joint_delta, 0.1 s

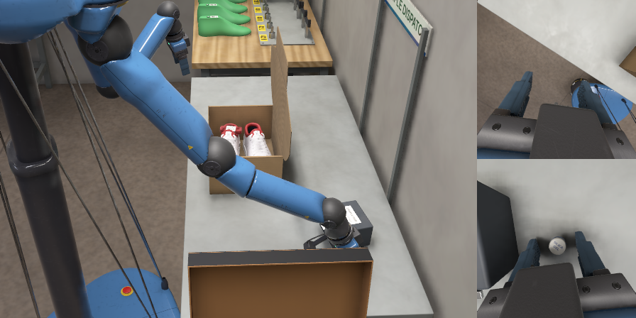R joints 31 33 37 14 -49 -32, 615 -485 20, 41 -3 -91, -9 -100 0, 57. L joints 31 8 115 0 -109 -31, 445 437 222, 20 13 -97, 1 -99 -13, 72. Torso joints 786. Base. Camera -99 -1338 1137, 32 74 -59, 92 -39 1

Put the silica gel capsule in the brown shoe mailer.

R500499503500498501463 B500500500
